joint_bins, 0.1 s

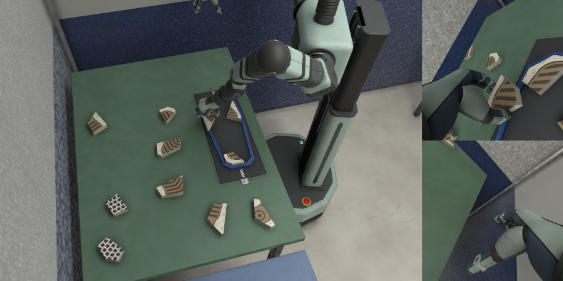R joints 156 44 44 127 58 -2 -15, 457 -221 212, -1 0 -100, 100 0 -1, 81, tips 13 -10 103, 18 89 104, 3 90 105, -11 90 102. L joints 144 28 18 137 26 27 -12, 428 198 68, -1 -1 -100, -100 7 0, 42, tips 13 -8 105, 20 -65 105, 5 -61 105, -8 -36 48. Torso joints 711. Base. Camera 359 1104 1178, 4 -58 -81, -100 -7 0

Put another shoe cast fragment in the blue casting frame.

128 127 128 128 128 128 129 255 128 128 128 128 128 128 128 128 128 128 128 128 128 129 127 128 127 128 126 86 128 128 128 128 128 128 128 128 128 128 128 128 128 122 123 128
